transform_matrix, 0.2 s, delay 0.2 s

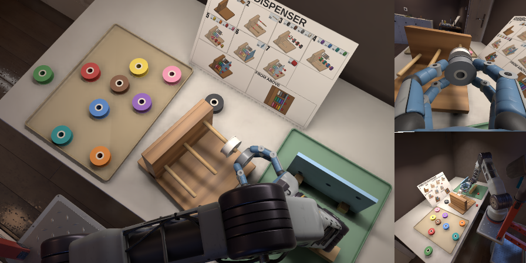R 744 -163 122, 20 97 -15, 97 -17 17, 42, tips 19 -28 146, 18 29 146, -18 28 146, -18 -28 146. Base. Camera 414 -245 1124, 30 22 -93, 57 -82 -1
matrix: -0.143 0.969 0.200 0.744 0.181 -0.173 0.968 -0.163 0.973 0.174 -0.151 0.122; gripper: 0.042; thumb: 0.019 -0.028 0.146; index: 0.018 0.029 0.146; middle: -0.018 0.028 0.146; ring: -0.018 -0.028 0.146
base: 0.000 0.000 0.000

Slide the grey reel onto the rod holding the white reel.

matrix: -0.145 0.969 0.201 0.750 0.175 -0.175 0.969 -0.128 0.974 0.176 -0.144 0.123; gripper: 0.027; thumb: 0.018 -0.015 0.143; index: 0.018 0.009 0.140; middle: -0.018 0.009 0.141; ring: -0.018 -0.009 0.141
